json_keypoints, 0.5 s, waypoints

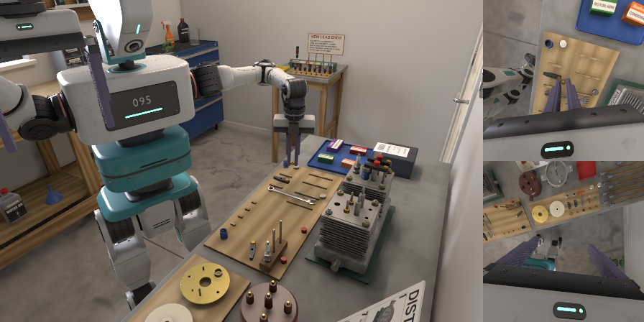R 420 -200 461, 0 0 -100, 0 -100 0, 128. L 249 442 96, 0 0 -100, 69 72 0, 13. Base. Camera 953 -205 652, -73 46 -50, 55 83 -5
{"right": {"points": [419.6, -199.9, 581.0, 419.8, -125.8, 461.1, 419.8, -273.8, 461.0]}, "left": {"points": [248.1, 442.0, 216.1, 260.2, 453.6, 96.2, 237.2, 429.6, 96.1]}, "base": [0.0, 0.0, 0.000]}

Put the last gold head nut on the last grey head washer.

{"right": {"points": [419.9, -200.1, 580.7, 420.1, -126.0, 460.8, 420.0, -273.9, 460.6]}, "left": {"points": [338.5, 398.1, 302.6, 335.2, 407.7, 182.7, 341.2, 388.4, 182.6]}}
